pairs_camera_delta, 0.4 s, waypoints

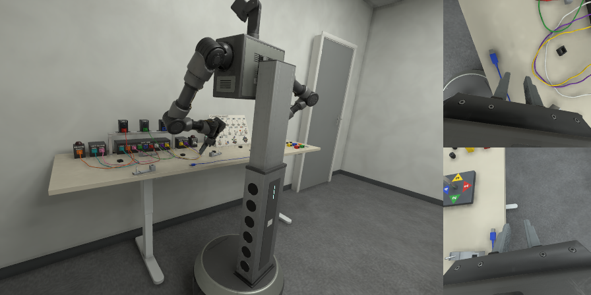R 446 -24 1606, 41 68 61, 68 22 -70, 29. L -133 25 1351, -54 79 30, -6 -39 92, 30. Base. Camera 429, 6 -97 -23

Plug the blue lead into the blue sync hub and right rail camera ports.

R: position x=-1 y=+0 z=+0 rotation rx=+0.0 ry=+0.0 rz=-0.1 | L: position x=+0 y=+0 z=+0 | base forward=+0 left=+0 turn_left=+3.4
